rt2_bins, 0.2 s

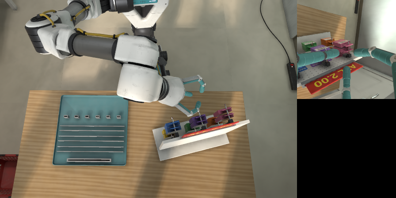R 569 123 461, -10 63 -77, 47 71 52, 32, tips 0 -22 199, 19 11 200, -20 12 200. Base. Camera 773 -52 1139, -30 3 -95, 10 100 0

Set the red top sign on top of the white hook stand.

1 128 128 128 128 128 128 208 128 128 128 128 128 128 128 128 128 128 128 128
